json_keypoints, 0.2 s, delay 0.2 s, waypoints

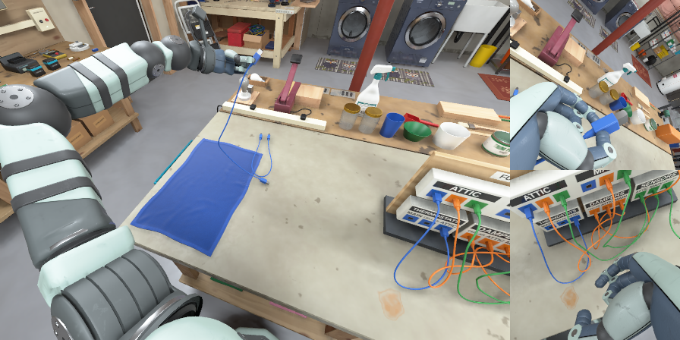R 465 -332 348, -20 79 -58, 59 -38 -72, 20, tips 14 17 90, 14 62 91, 5 37 63, -8 34 55. L 613 361 456, 40 -91 -5, -80 -37 47, 3, tips 15 -27 91, 15 -48 92, 5 -38 52, -9 -36 47. Base. Head 33 48. Camera 120 44 680, 56 37 -74, 55 -84 0
{"right": {"points": [488.9, -426.5, 417.8, 453.8, -323.9, 362.7, 477.2, -339.1, 334.0], "thumb": [13.6, 16.9, 90.3], "index": [13.9, 62.1, 91.3], "middle": [5.3, 36.9, 62.6], "ring": [-8.2, 34.1, 55.3]}, "left": {"points": [564.5, 470.4, 461.7, 603.3, 356.3, 461.5, 621.9, 365.0, 450.4], "thumb": [15.0, -26.8, 90.8], "index": [15.3, -47.9, 92.0], "middle": [5.2, -37.5, 52.4], "ring": [-8.7, -36.1, 47.1]}, "base": [0.0, 0.0, 0.000], "head": [0.577, 0.831]}

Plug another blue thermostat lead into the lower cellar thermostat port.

{"right": {"points": [489.4, -427.1, 417.4, 454.4, -324.5, 362.2, 477.5, -339.5, 333.9], "thumb": [13.7, 16.8, 90.3], "middle": [5.3, 36.9, 62.7]}, "left": {"points": [560.5, 456.3, 564.7, 628.1, 360.4, 591.8, 641.0, 367.8, 578.4], "thumb": [16.8, -44.1, 80.7], "index": [19.5, -31.8, 80.9], "middle": [5.2, -37.6, 52.7], "ring": [-8.7, -35.6, 47.4]}, "base": [-0.1, 0.5, 0.000], "head": [0.575, 0.831]}
